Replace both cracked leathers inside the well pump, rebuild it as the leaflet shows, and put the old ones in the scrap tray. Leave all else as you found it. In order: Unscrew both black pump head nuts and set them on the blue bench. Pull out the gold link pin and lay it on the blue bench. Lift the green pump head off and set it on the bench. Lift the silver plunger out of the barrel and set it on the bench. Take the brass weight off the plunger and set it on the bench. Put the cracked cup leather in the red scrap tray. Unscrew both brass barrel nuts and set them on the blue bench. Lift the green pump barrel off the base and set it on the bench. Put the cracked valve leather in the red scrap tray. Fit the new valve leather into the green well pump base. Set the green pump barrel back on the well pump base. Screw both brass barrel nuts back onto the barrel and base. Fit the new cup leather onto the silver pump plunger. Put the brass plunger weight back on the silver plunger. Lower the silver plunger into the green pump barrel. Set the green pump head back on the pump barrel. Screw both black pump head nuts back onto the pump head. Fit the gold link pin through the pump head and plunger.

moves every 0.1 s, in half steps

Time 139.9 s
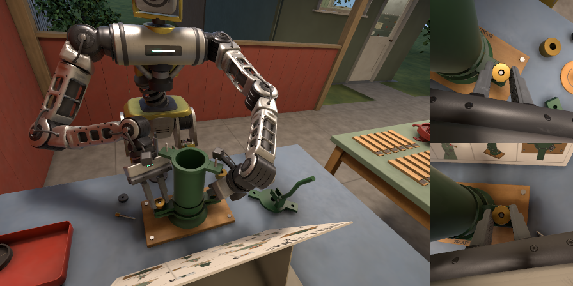C535 R476620343536582455422500437027e388597379 L512620360463582544576500565027e543561406

R500502500500472500500 L499502498498472501500
R501502502501444502500 L498502496500444500500e559506542
R501502502501422502500 L498502496500420500500
R502502504501408502500 L499502494500408500500
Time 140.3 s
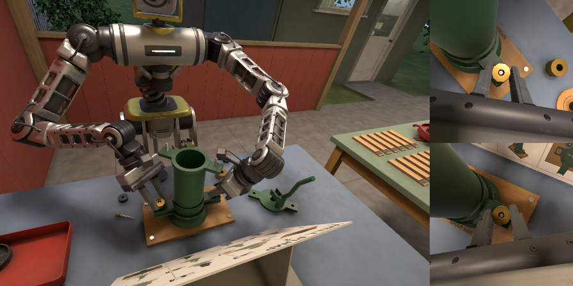C535 R476620343552582475457500410027e380591376 L512620360448582523540500591027e554562414

R502502504500404500500e474436457 L499502494500402500500e580508587
R500502504500404500500e492420444 L500502496500402500500
R499502503500408500500e514432448 L502502495500406500500
R499502503500416500500 L502502495500414500500
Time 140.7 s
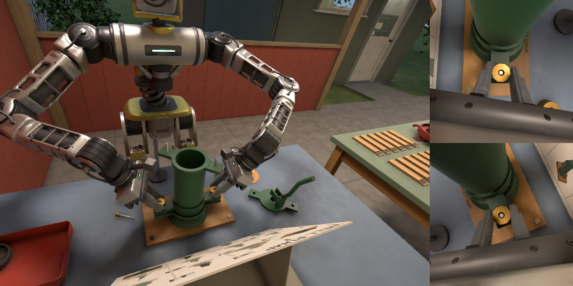C535 R476620344556582515525500403027e378577366 L512620359445582484472500596027e568563431

R498502501498422501500 L503502496500422500500
R498502501498424501500 L503502496500424500500
R498502501498424501500 L502502499500424500500e508522534
R498502501498424501500 L502502499498424501500e494554532
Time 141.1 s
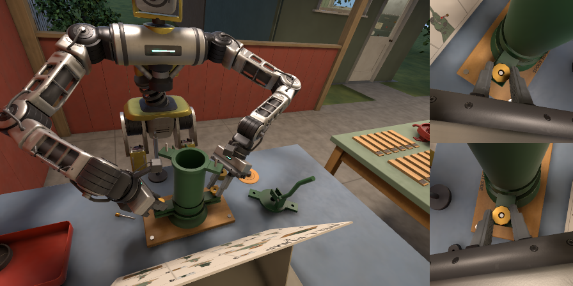C535 R476620345539582543573500432027e391574361 L512620358463582457424501565027e573563440

R497502499498422501500 L502502499498422501500e481576528
R496502500498412501500 L502504499501414502500e458596515
R495502498497406499500 L503502501501406502500
R496502497497422499500 L503502501501420502500
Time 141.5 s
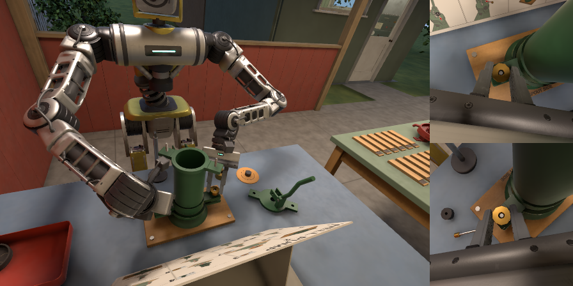C535 R475620345506582558599500490027e412569357 L513620357497582442400501507027e565580442

R496502497498448501511 L501502502501446502511
R498502496498474501500 L499502503501472502500
hold
R503500501499498498500
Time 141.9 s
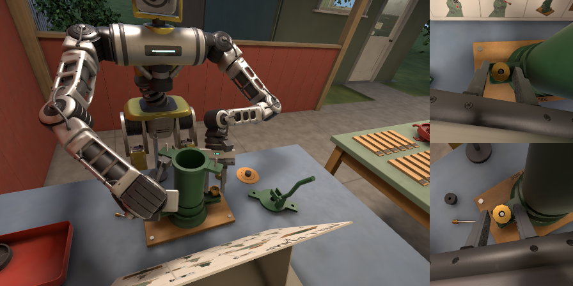C535 R475620344496582557600501507038e421567358 L513620358506582443401500489038e561584439

R501500502499506498500 L500502500500508500500
R503502501500542500500 L499502498500544500500
R504502498500582500500e402526498 L497502499502582499500
R502500499500594500500 L496498502500594500500e553430520
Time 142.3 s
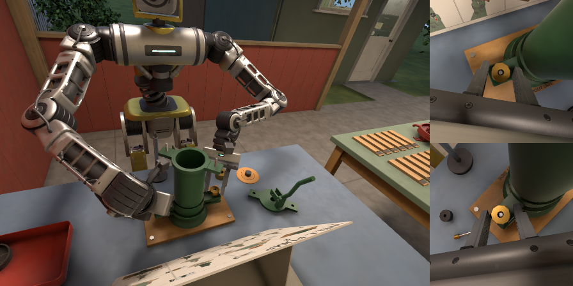C535 R475620344518582554595500469038e411570357 L512620358484582445404501528038e566580443

R502498499500588500500 L495498503500588500500e547414499
R504500498502584499500 L499500503500584500500e532412479
R503500496502582499500 L503500501500580500500e515434472
R501500497500578500500 L503498501501576502500
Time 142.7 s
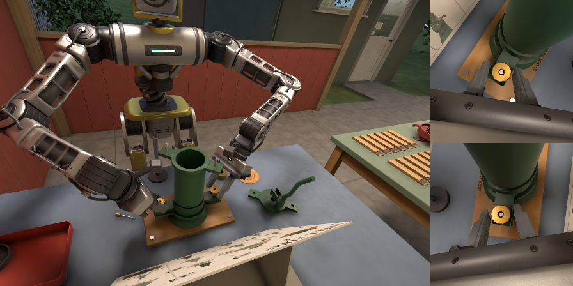C535 R476620344546582534560500420038e390574361 L512620358456582464437501578038e573563440

R501500497500576500500 L497498504501578502500
R501502497502582499500 L497500504500584500500
R501500497502590499500e455526534 L497500504500592500500
R502500499500596500500e479562551 L497500504500598500500
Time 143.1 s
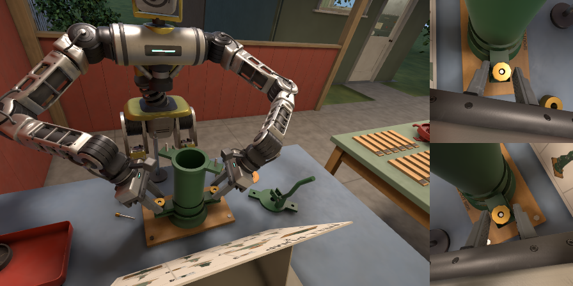C535 R476620343557582501502500400038e378577367 L512620359443582498496500600038e567564430

R501500497500602500500e511592566 L497500504498602501500
R499500494500606500500e534588559 L500500504500606500500
R496502493500604500500 L503500505499602498500
R497500495500592500462 L504500503499588498462
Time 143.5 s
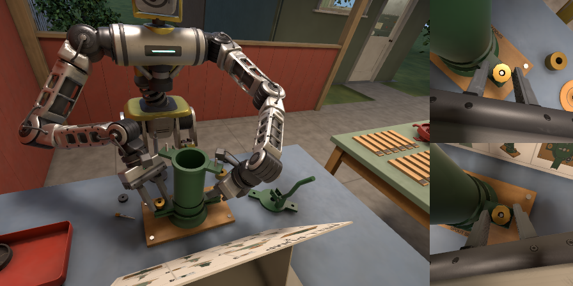C535 R476620343543582462433500426038e383594378 L512620360456582537565500576035e550562411

R499500498500556500500 L504500503499554498500
hold
hold
R500500500500492500500 L499500498500492500500
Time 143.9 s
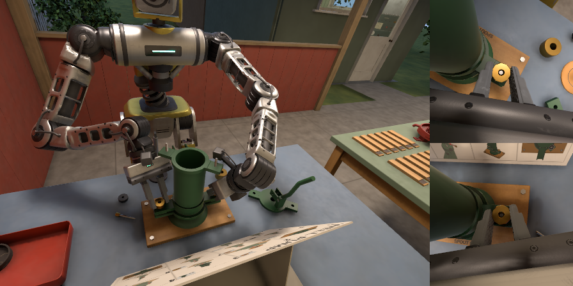C535 R476620343536582455422500437027e389598380 L512620360462582544576500566027e543561406

R502500499500468500500 L498500496500468500500e532502524
R503500501500440500500 L498502496499438498500
R503502501500416500500 L497502495499414498500e586510571
R502502504500402500500 L499502494500402500500
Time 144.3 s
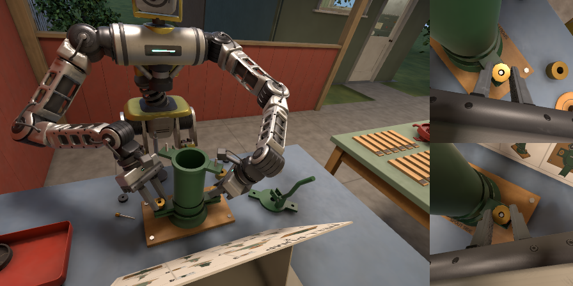C535 R476620343553582478461500408027e380591377 L512620359447582520536500593027e555563415

R502502504500398500500e481436454 L499502494500400500500
R502502504500400500500e501432445 L502502495500400500500
R499502503500408500500 L502502495500406500500
R499502503500418500500 L503502496500416500500
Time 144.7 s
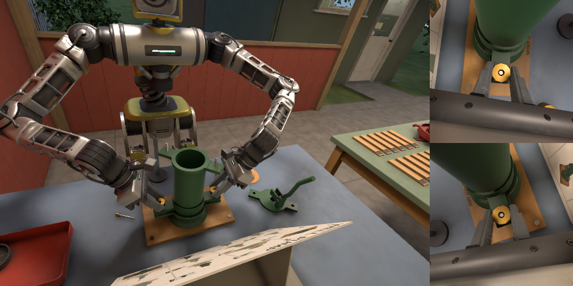C535 R476620344555582518530500405027e380579367 L512620358446582480466500594027e569564433

R498500501498422501500 L503502496500422500500
R498502501498422501500 L501502497500424500500
R498502501500424500500 L502502499500426500500e504526529
R498502501498424501500 L502502499500426500500e488562529
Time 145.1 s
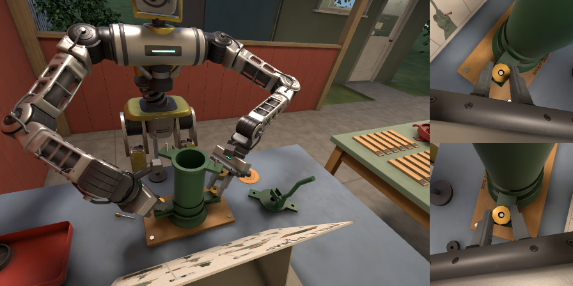C535 R476620344537582545577500436027e394577361 L512620358465582455421500561027e573564441

R498502501498420501500 L502502499500420500500e469588523
R496502500498408501500 L502502499500408500500e449598506
R496502500498410501500 L503502501500410500500
R497502499498432501500 L503502501501430502500
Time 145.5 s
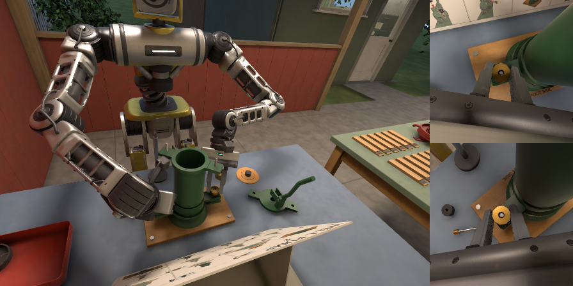C535 R475620345503582558600500494027e415570358 L513620357499582442400501503027e564582442

R499500498499458498500 L501502502501456502500
R499500498
R499500498498494501500
hold
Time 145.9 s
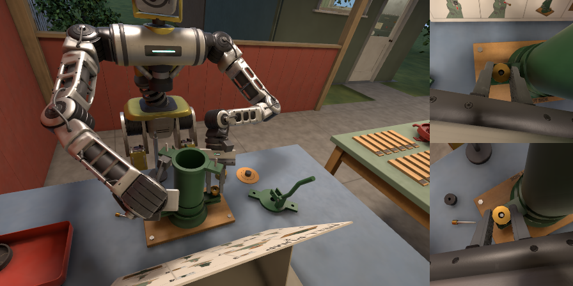C535 R475620345496582558600500507027e421568358 L513620357506582443400501490027e560585440

hold
R499500498500502500511 L499502503500500500511
hold
hold
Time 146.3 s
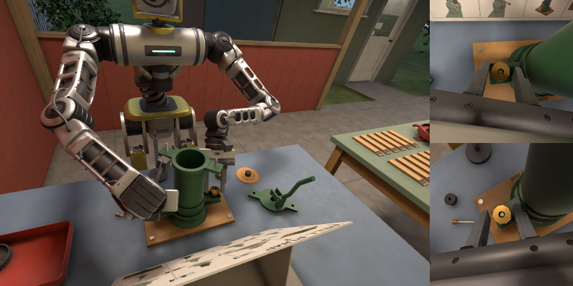C535 R475620345496581558600500507038e421568358 L513620358506582442400501490038e560585440

hold
R503502501498520501500 L500500500501520502500
R503502501498562501500 L497502499503562501500
R502502499500590500500e389534503 L496500500500590500500e552438527
